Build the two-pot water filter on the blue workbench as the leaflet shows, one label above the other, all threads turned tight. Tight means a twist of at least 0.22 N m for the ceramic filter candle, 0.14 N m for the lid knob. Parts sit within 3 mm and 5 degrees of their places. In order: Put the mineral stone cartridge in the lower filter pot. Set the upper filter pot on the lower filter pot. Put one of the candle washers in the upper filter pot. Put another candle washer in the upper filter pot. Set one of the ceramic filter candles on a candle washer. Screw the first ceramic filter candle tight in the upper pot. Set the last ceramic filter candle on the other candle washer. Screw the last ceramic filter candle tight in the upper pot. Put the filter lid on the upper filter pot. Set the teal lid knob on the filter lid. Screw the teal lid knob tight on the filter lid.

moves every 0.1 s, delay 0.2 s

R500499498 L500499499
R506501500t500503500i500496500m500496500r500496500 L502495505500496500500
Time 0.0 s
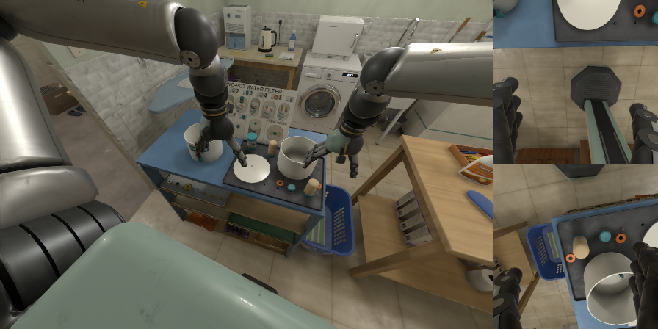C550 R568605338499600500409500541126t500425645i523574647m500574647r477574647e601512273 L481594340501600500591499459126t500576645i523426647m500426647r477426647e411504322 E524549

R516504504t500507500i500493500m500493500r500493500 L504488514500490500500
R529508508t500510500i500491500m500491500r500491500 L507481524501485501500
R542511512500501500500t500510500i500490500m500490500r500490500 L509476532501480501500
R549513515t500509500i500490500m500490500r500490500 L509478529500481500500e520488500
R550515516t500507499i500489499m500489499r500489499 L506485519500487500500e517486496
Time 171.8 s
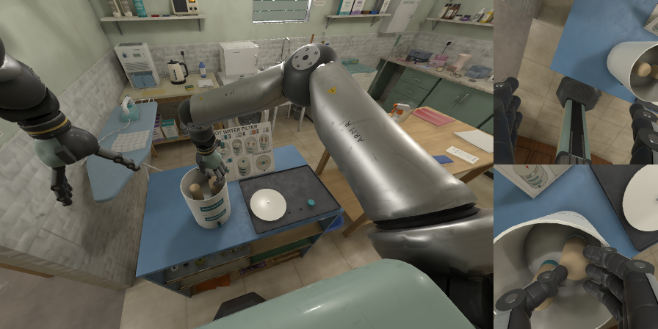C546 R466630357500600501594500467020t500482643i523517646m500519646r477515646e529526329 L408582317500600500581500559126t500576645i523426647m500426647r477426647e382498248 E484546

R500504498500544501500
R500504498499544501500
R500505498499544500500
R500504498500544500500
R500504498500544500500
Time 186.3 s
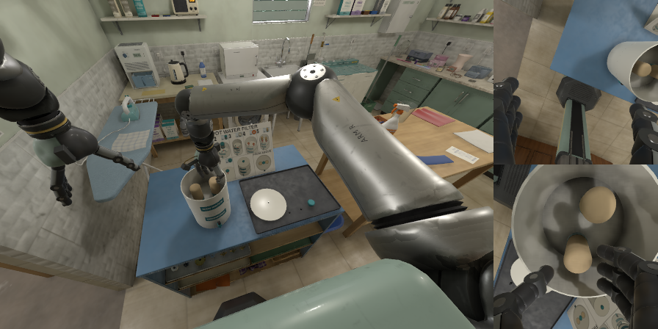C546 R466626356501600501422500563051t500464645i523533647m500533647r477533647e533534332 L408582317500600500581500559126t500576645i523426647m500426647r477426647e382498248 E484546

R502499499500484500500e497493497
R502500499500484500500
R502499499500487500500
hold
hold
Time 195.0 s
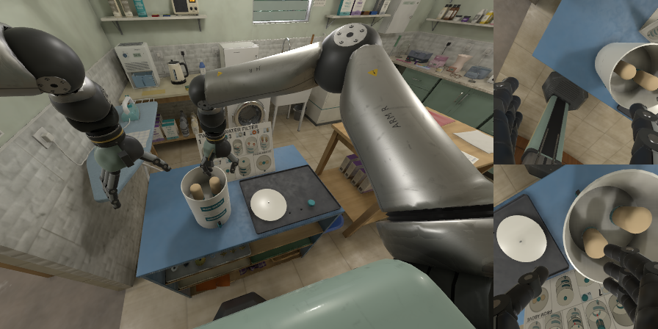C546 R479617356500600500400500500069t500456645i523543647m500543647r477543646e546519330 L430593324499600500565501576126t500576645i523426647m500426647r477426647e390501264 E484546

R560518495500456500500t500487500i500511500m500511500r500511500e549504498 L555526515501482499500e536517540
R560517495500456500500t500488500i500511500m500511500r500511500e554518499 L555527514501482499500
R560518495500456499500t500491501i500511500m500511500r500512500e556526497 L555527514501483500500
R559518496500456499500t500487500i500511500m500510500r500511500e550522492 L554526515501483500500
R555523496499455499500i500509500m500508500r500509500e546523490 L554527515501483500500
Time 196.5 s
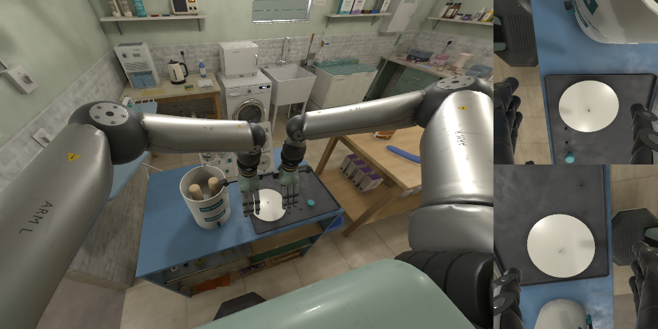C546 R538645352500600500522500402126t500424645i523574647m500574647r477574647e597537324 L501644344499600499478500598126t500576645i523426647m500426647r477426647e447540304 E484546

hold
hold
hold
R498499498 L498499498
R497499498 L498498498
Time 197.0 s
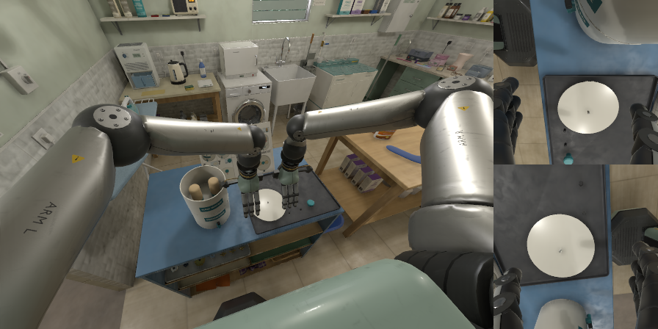C546 R538645352500600500522500402126t500424645i523574647m500574647r477574647e597537325 L501645344499600500478500598126t500576645i523426647m500426647r477426647e447540304 E484546

L498498498
hold
hold
hold
B500497502
B501488509
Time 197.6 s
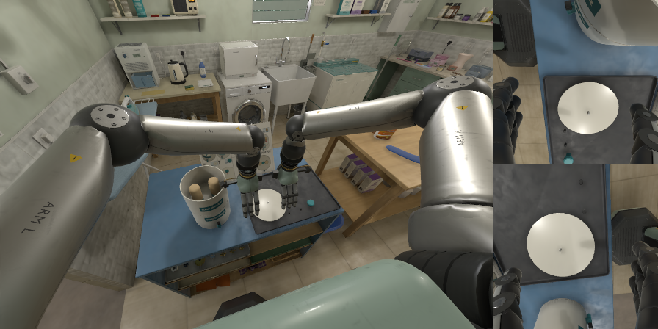C546 R538645352500600500522500402126t500424645i523574647m500574647r477574647e597537325 L501645344499600500478500598126t500576645i523426647m500426647r477426647e446540304 E484546

B501474518
R502500500 B502463526
B503456531
B503454532
B502458529
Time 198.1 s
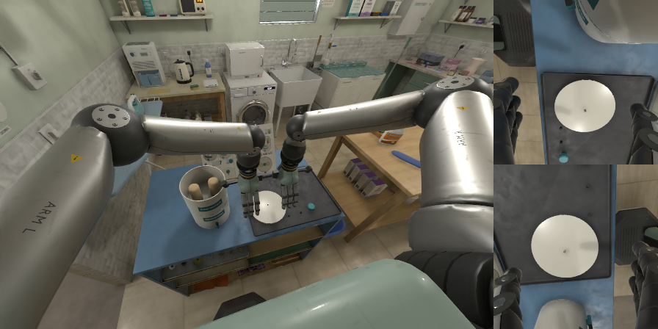C546 R538645353500600500522500402126t500424645i523574647m500574647r477574647e599537326 L502645344500600500478500598126t500576645i523426647m500426647r477426647e449540305 E484546

B501470522
B501482514
hold
hold
hold
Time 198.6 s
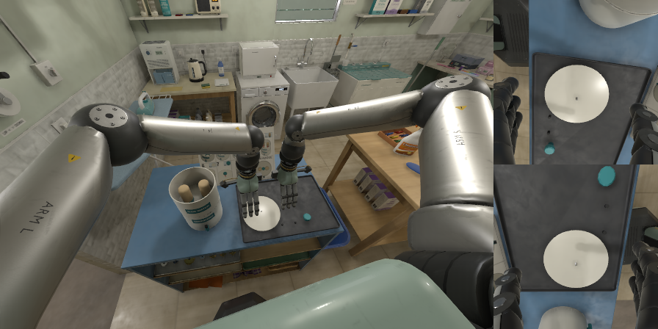C546 R536645352499600500522500402126t500424645i523574647m500574647r477574647e594537324 L499645343499600500478500598126t500576645i523426647m500426647r477426647e443540303 E484546

hold
L504500499500500500500
hold
hold
hold
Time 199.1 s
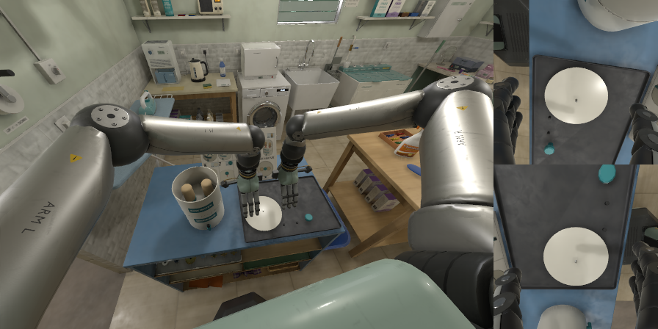C546 R538645352500600500522500402126t500424645i523574647m500574647r477574647e597537325 L501645344500600500478500598126t500576645i523426647m500426647r477426647e447540304 E484546

hold
hold
R500509499 L500509499
R500521499e497518505 L500521499
R500533499e497528506 L499533499
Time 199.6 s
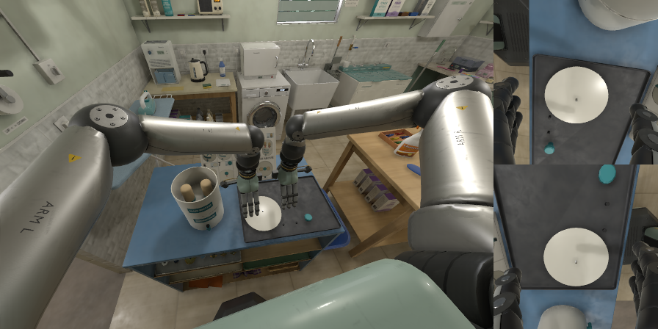C546 R537645352500600500522500402126t500424645i523574647m500574647r477574647e597537325 L501645344500600500478500598126t500576645i523426647m500426647r477426647e446540304 E484546

R500541499 L498541500
R499543498e492532506 L499543499e507538501
R499537498e493530504 L499537499e506535499
R499528498e494522503 L499528498
R500516498 L500516498501500499500
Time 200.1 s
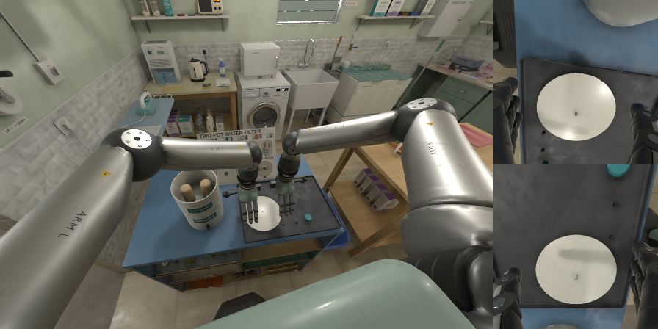C546 R537663352500600500522500402126t500424645i523574647m500574647r477574647e594550328 L500663344499600500478500598126t500576645i523426647m500426647r477426647e449553305 E484546

R500507498 L500507498
hold
R499499499500500499500
hold
hold
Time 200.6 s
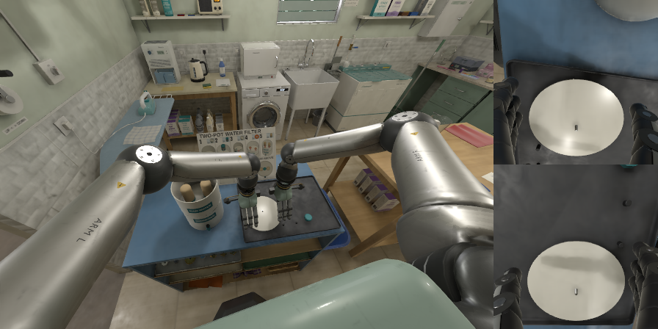C546 R537672352500600500522500402126t500424645i523574647m500574647r477574647e593556328 L500672344500600500478500598126t500576645i523426647m500426647r477426647e450560305 E484546

hold
hold
R500498498 L500499498
hold
R500499499
R500499499
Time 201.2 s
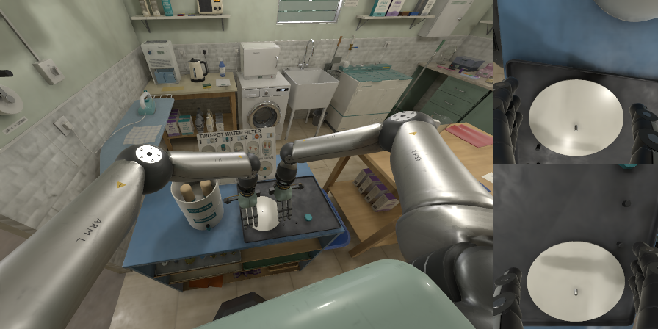C546 R537672352500600500522500402126t500424645i523574647m500574647r477574647e592556329 L500672344500600500478500598126t500576645i523426647m500426647r477426647e450560305 E484546

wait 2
Ri500502499r500502499
Ri500509496r500509496
Ri500514493r500517491
Ri500523486r500519489
Ri500519488r500519487
Ri500513491r500514490
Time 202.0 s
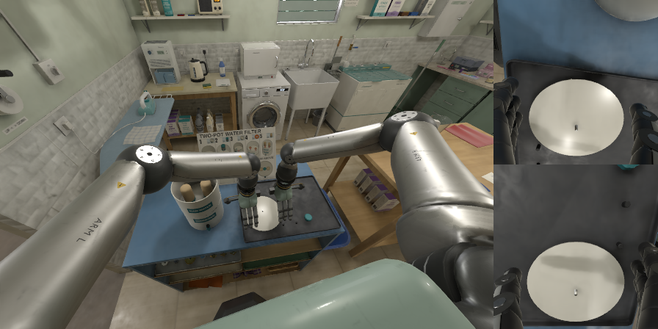C546 R538672352500600500522500402126t500424645i523582643m500574647r477582643e593556328 L501672344500600500478500598126t500576645i523426647m500426647r477426647e450560305 E484546

Ri500506494r500507495
Ri500503497r500503497
hold
Rr500501499 Li500498499r500498499
Li500491496r500491496
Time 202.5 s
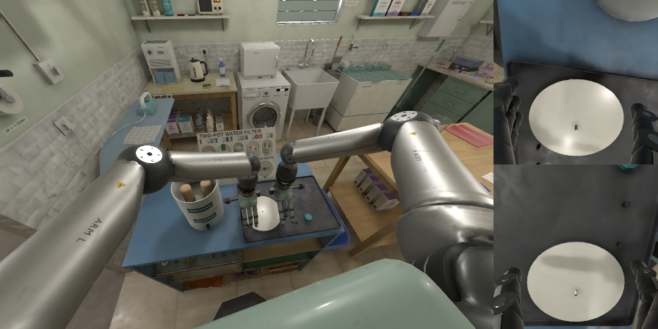C546 R538672352500600500522500402126t500424645i523601630m500574647r477602630e593556328 L501672344500600500478500598126t500576645i523426647m500426647r477426647e450560305 E484546

Li500483491r500483491
Li500481489r500481489
Li500481487r500481487
Li500486490r500486490
Li500492494r500492494
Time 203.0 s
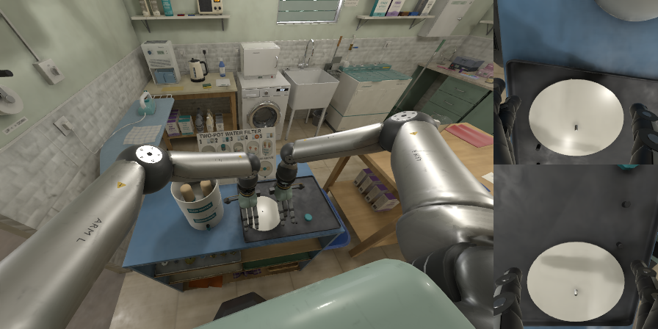C546 R538672352500600500522500402126t500424645i523603629m500574647r477603629e593556328 L501672344500600500478500598126t500576645i523411639m500426647r477411639e450560305 E484546

hold
hold
R499506501500500503500 L501507502501500497500
R499515503499500506500 L502516505501500495500
R499523502499499505500 L502524504501500496500e501526496
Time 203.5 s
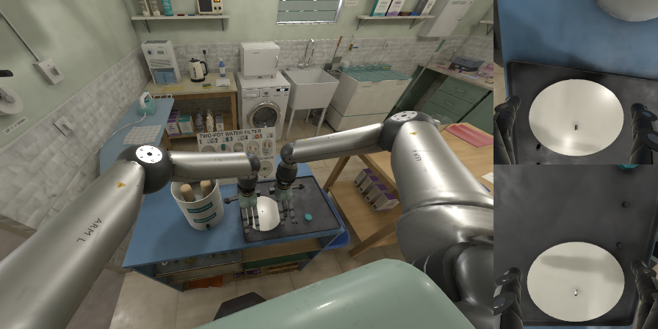C546 R537672352500600500522500402126t500424645i523603629m500574647r477603629e593556329 L501672344501600500478500598126t500576645i523397629m500426647r477397629e450560305 E484546

R499526502 L502529502e507531494
R498523500 L500526500
R498516498 L500518499
R499509498 L499511499e505515495
R500509497m500497501 L499507498e503514496
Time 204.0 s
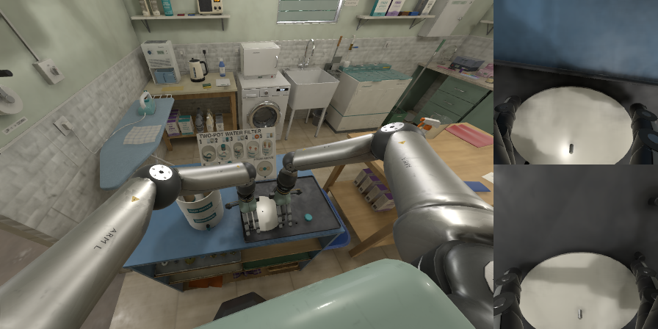C546 R537685354494600498523500403126t500424645i523603629m500576646r477603629e592563328 L502686346505600501478500598126t500576645i523397629m500426647r477397629e451572302 E484546

R501509497m500495502 L499504498
Rm500493503
Rm500491504
Rm500489504
R501505495m500488505 L500501498
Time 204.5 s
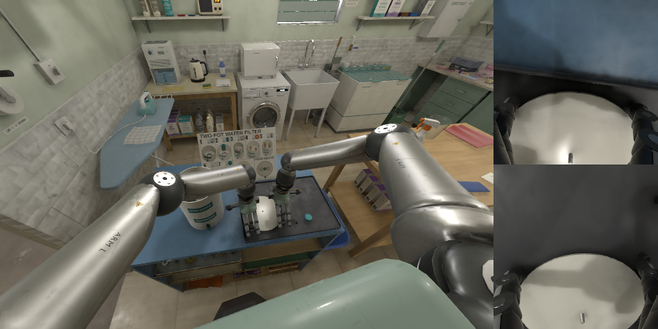C546 R537686355495600496523497403126t500424645i523603629m500580644r477603629e590565330 L502689346505600501478500598126t500576645i523397629m500425646r477397629e453577302 E484546

R498503495m500487505 L503500499
R495501495m500487505 L506499500
R491501496m500487505 L508500500500500499500m500502501
R492498497503501502500m500497501 L508499500
R493496497501501506500m500499501 L506498499501500495500t500499501
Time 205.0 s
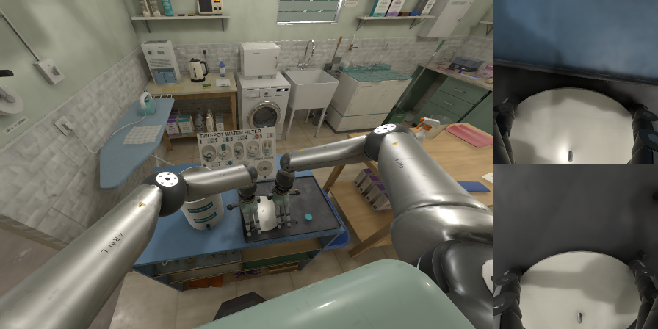C546 R536687353495600497523498403126t500423645i523603629m500571647r477603629e589565329 L503688347505600501478500598126t500576645i523397629m500424646r477397629e454577301 E484546

R494495498500500510500t500503501 L504497498502500490500t500498501
R495494498498500512500t500504501m500497501 L503495498502500487500m500505502
R496492497497500514500t500505501 L503492498503500486500t500496501m500506502
R496489498497500515500 L503489498503499485500m500507503
R496487498498499514500t500505502 L503487498503499486500t500496502m500508503
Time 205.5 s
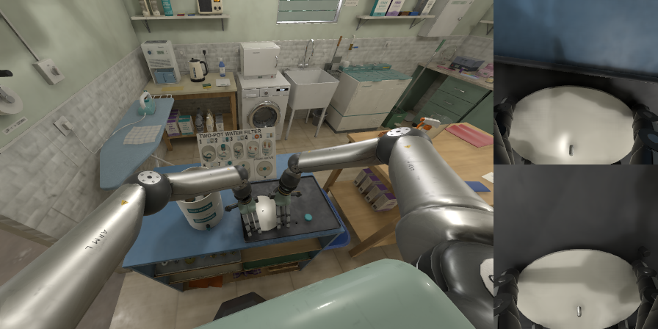C546 R535685353482598495522500402126t500422644i523603629m500575646r477603629e595566326 L504688346518598504478500598126t500578644i523397629m500423645r477397629e444577302 E484546

R496490498499499509500t500506502m500494502 L504490499502500491500t500496502
R495495498t500506503 Lm500509503
Rm500493503 Lt500495502m500510503
Rt500507503 Lm500510504
Rt500507503m500492503 Lt500494502m500510504
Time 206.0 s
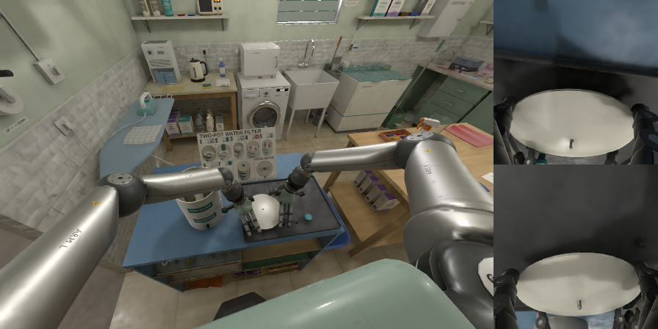C546 R535682353467594493522500402126t500422643i523603629m500576645r477603629e604565321 L504685347532594508478500598126t500577644i523397629m500423645r477397629e430577301 E484546

Rt500507503m500491503 Lm500511504
Rt500508504 Lm500512505
R495496497m500490504 L504495499t500494503m500513505
R495488497 L504486499
R494476497t500509504m500490504 L504475499m500514505
R494464497m500490504e506481498 L504464499t500493503
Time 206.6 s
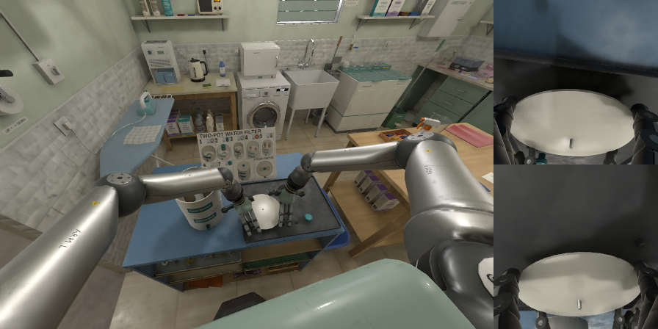C546 R535682353467594493522501402126t500423644i523603629m500576646r477603629e604565321 L504684346532594507478500598126t500577644i523397629m500423646r477397629e429577301 E484546

R494456497m500489504 L505456499m500515505
R494451497t500509503 L504451499
R495450497m500488504 L505449499t500492503m500516505
R495450498t500510503 L505449499e497468503
R494450497499500501500m500487504 L504449499m500516505e497469502
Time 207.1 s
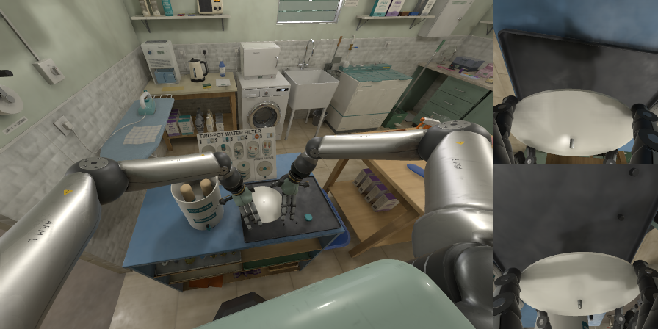C546 R535661353467594493522501402126t500423645i523603629m500576646r477603629e610556318 L504664346532594508478500598126t500577644i523397629m500424646r477397629e424567302 E484546

R494449497 L504449499m500516505e497471502
R492450497 L502450499t500491503m500517505
R486452498t500510504m500486505 L495451499t500491504
R477455498m500485505 L487454499m500517506
R466463498e480482514 L475462500t500490504m500517506
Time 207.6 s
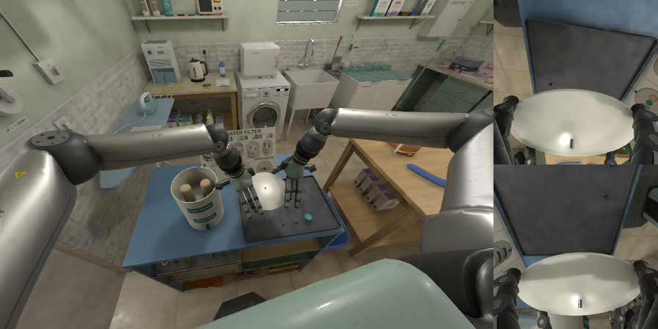C546 R534636353467594493522501402126t500424644i523603629m500576646r477603629e614547313 L503638347533594508478500598126t500577644i523397629m500424646r477397629e419551302 E484546

R457472498m500484505 L466471500t500489504m500518506
R451479498 L461479500
R449484499t500511504m500484505 L459485500m500519506
R449486499m500483505 L459486500t500489504
R449486498 L459487499m500520506
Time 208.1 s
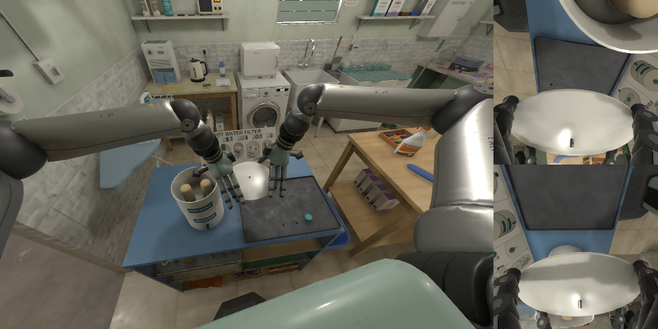C546 R516621354467594493522500402126t500424644i523603629m500576646r477603629e605539320 L485623347533594507478500598126t500577644i523397629m500424646r477397629e406541297 E484546

R449486497e457491518 L459487499
R448487497m500482506e456490516 L458486499t500488504m500520506
R448487498e456491513 L458486500m500521506
R448487498m500481506 L458487500e483490483
R448486498501500501500t500512504 L459487500
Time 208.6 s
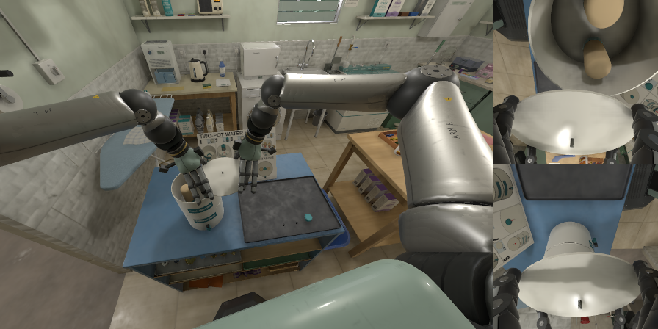C546 R491615354467594492522500403126t500424645i523603629m500576646r477603629e585534330 L459617347533594507478500597126t500577644i523397629m500424646r477397629e390538286 E484546

R449487498t500512505 L460488500t500487505m500521506
R454493498m500480506 L465494500
R461499498 L472500500m500522506
R476506498 L486506500t500486505
R489510497m500479506 L500509500
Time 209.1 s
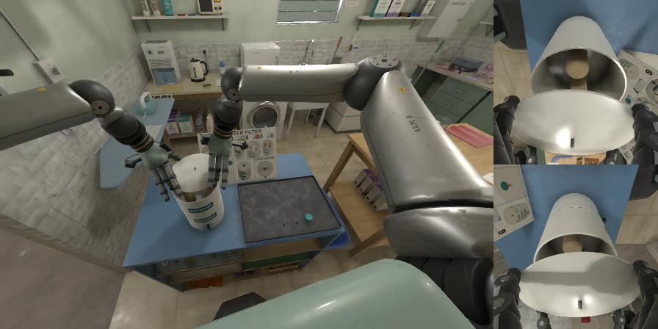C546 R468611355468594493522500403126t500424645i523603629m500576646r477603629e563531334 L436614348533594507478500597126t500577644i523397629m500425646r477397629e381534276 E484546

R496506497t500512504 L507506500t500485506
hold
Rm500478507
Lt500484506m500522506
hold
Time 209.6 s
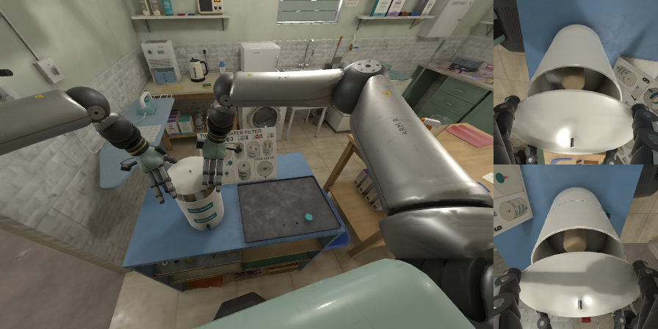C546 R464615355467594493522500402126t500424645i523603629m500576646r477603629e557533334 L432617348533594507478500597126t500577644i523397629m500425646r477397629e378536275 E484546

Rm500477506
Rt500513504 Lm500523506
Lt500483506
Rm500477506
R496500497m500476506 L507499499t500483505
R495510496 L506505499
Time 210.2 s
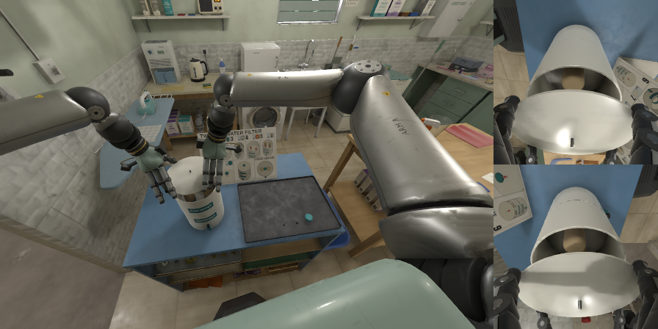C546 R464615355467594493522500403126t500424645i523603629m500575646r477603629e558533335 L432617348533594507478500597126t500577645i523397629m500425646r477397629e379536275 E484546

R494518496 L505510498t500483505
R495519497m500476507 L506511499m500524506
R495515498 L506509500
R496509498m500475507 L507507499t500483506
R497505497t500514505 L507505499
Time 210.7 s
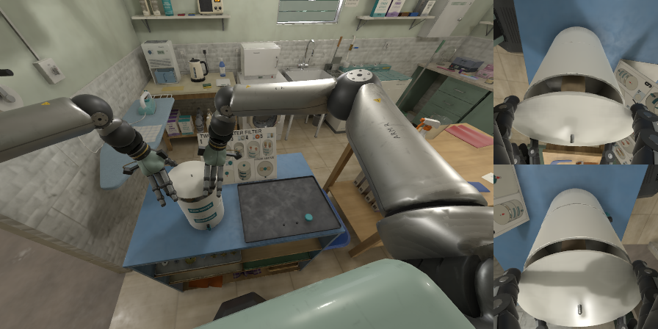C546 R464623354467594492522500403126t500424644i523603629m500575646r477603629e557538336 L432622348533594507478500597126t500576644i523397629m500425646r477397629e378538275 E484546

R497502497 L507503499m500525506
R496500497 L507502499
R497499498m500475506 L508501500
R498497499 L509500500t500482506
R499497499 L510499500
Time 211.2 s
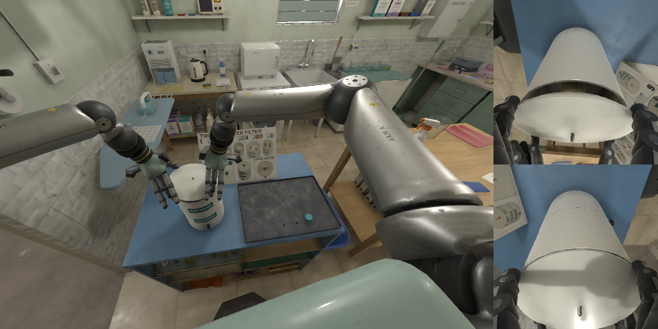C546 R464627354467594493522500402126t500423644i523603629m500574647r477603629e557540336 L432625348532594507478500597126t500576645i523397629m500426646r477397629e378540275 E484546

R499497498 L510499500
R498497498 L509501500
R496498498t500515506 L507504499m500525507
L506505499
R495498497 L506505499
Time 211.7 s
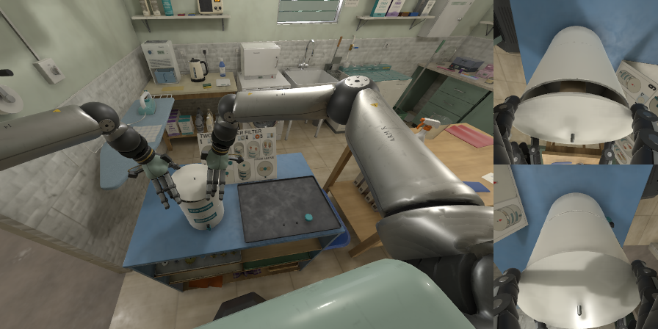C546 R465628355467594493522500402126t500423644i523603629m500574647r477603629e558541336 L433626348532594508477500597126t500576645i523397629m500426646r477397629e379541276 E484546

R495498497 L506505499
R494498497 L506504499
R494499497 L506503499
R496499498t500515505 L505501499
R502499499 L500499498
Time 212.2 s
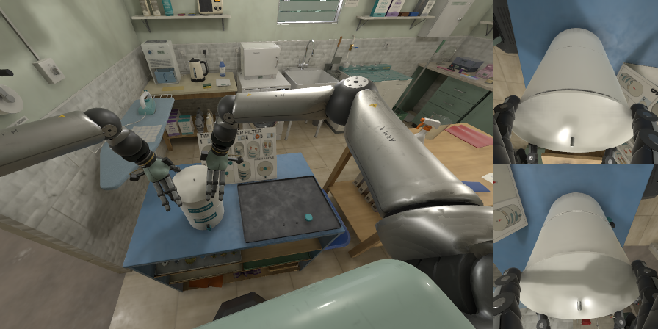C546 R465628354467594493522500403126t500424645i523603629m500574646r477603629e558541336 L433630348532594507477500597126t500576645i523397629m500425646r477397629e379543276 E484546

R507499500 L495498497
R509499500 L494498496
R510497500500500500500t500509503m500482504 L494497496m500516503
R509493501500500498500m500488502 L494494497500500502500t500492503m500510502
R508488501501500495500t500502501m500495501 L494488498499500505500t500497501m500503500
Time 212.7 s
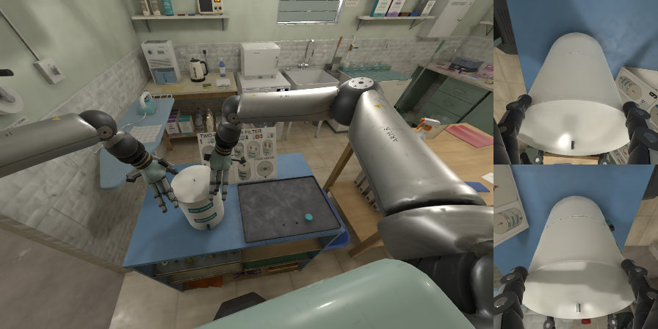C546 R468629355467594493522501403112t500432648i523603629m500561650r477603629e560542336 L429631347533594508478500597109t500567648i523397629m500440651r477397629e377544275 E484546

R508481501502500492500t500495498m500503500e486479497 L494482497498500508500t500502499m500496499
R508477501503501490500t500491496m500510498 L494477497498500511500t500509497m500490498
R508474500503501488500t500491496m500516496 L495474497497500513500t500512496m500484496e520471513
R506477499502500488500t500493497m500515495 L496477497497500512500t500511496m500485496e521472512
R503487500501500493500 L498486498498500507500e514484508
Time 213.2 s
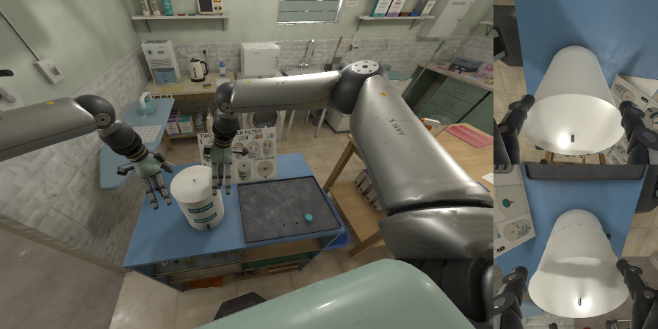C546 R472621356479598496522501402113t500430647i523603629m500560651r477603629e557534335 L425623346520598505478500597110t500566649i523397629m500439651r477397629e379537276 E484546

R502497499m500506498 Lt500504498m500495498
hold
Rm500501500
R501499499
hold
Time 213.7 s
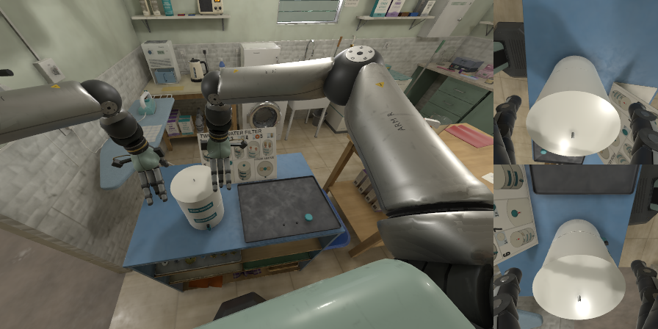C546 R473616356488599497522500402126t500424645i523603629m500574647r477603629e551528333 L424618346512599502478500597126t500575645i523397629m500426647r477397629e385529278 E484546

L502500498
R502499499 L503500499
hold
hold
hold
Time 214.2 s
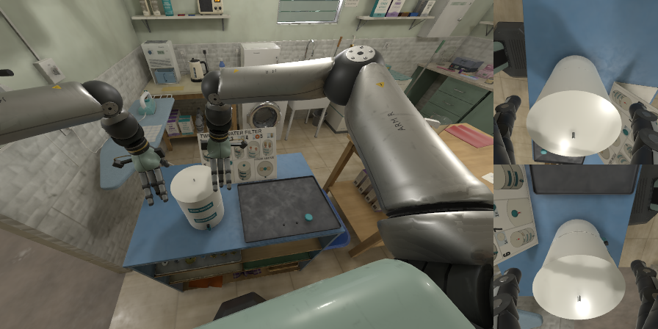C546 R474616357488599497522500402126t500424645i523603629m500574647r477603629e551528333 L425618346512599503478500597126t500575645i523397629m500426647r477397629e385529279 E484546

R503500498500499500500t500501500 L500498497
R512505497500496499500t500505500m500496500 L496492490500500501500e499488494
R523511496500493499500t500508500m500493500 L491484481500500502500e496480487
R536518495501488499500t500510500m500491500 L487476473500500503500e493474479
R547524494501484499500t500510500m500490500 L484472467499500504500e491475475
R553527493500483498500t500509500m500490500 L482469465499500504500e492474472
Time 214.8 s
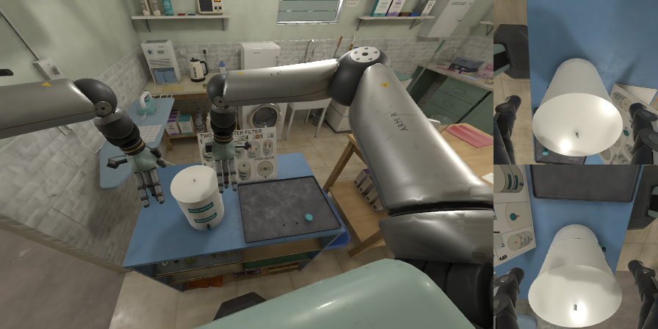C546 R479619356489599497528500404123t500429645i523603629m500570647r477603629e555528333 L422615342510599502478500598126t500575645i523397629m500426647r477397629e383525275 E484546

R554528493500482498500t500507500m500490500 L482470466499500504500e494474471
R554529494501482498500t500506500m500490500 L482471467498500504500e495479473
R554529494501482498500t500506500m500489500 L483472468498500504500e498478473
R553528494501482498500t500507500m500489500 L487479475e500482479
R554528493501482499500t500508500m500489500 L491486484499500502500
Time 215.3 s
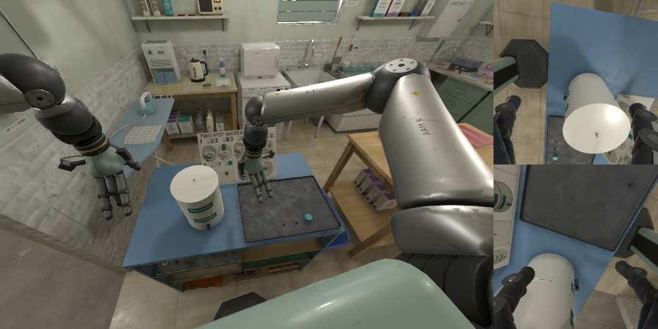C546 R506634353493600496557500418095t500441645i523603629m500554647r477603629e575533333 L412599325503600502478499598126t500575645i523397629m500426647r477397629e377511258 E484546

R554529493501482499500t500508500m500489500 L496493492
R553529494501482499500t500508500m500490500e536521487
R554529494502481498500t500509500m500495500e538529484
R554529493502481498500t500509500m500496500e539533480
R552527493502482499500t500509499e537527477
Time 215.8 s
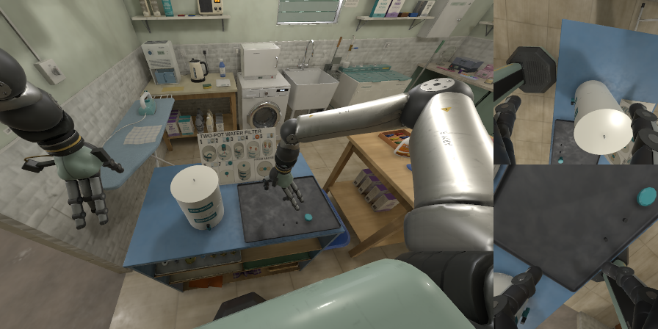C546 R535650351497600496582500442069t500451645i523603629m500538647r477603629e596541327 L408593317500600500478500598126t500575645i523397629m500426647r477397629e376506251 E484546

R552527492502483499500t500509499e534522475 L500499497e501500503
R549526493502483499500t500503499i500499501m500492498r500499501e527516476
R544524494502485499500t500511498i500495504m500480495r500495504
R531516496501489500500t500502500i500501500m500501500r500501500
R519509497501493500500t500501501
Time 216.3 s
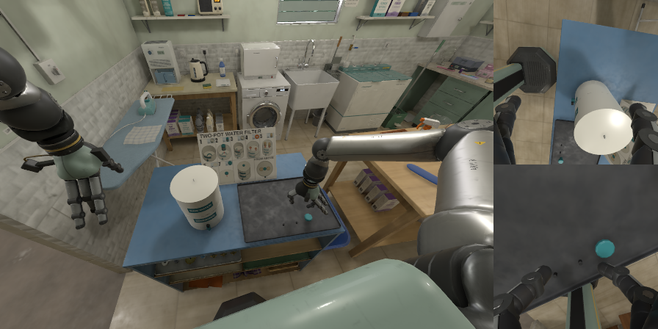C546 R564666347500600499596500473053t500462645i523602629m500532647r477603629e616554313 L407592317500600500478500598126t500575645i523397629m500426647r477397629e376506250 E484546

R508504499
Rr500501499
hold
hold
hold
